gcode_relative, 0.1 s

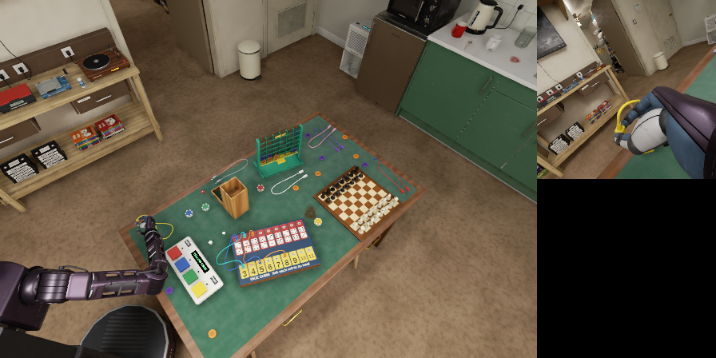R 506 -176 112, 30 89 -34, 95 -31 0, 2, tips 12 28 104, 13 48 105, 6 38 53, -9 35 47, -18 35 43. Base. Camera -214 -833 1472, 59 0 -81, 1 -100 0

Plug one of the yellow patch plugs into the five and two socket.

G91 G1 X0.0 Y0.0 Z0.0 A0.0 B0.0 C0.0 S0.0
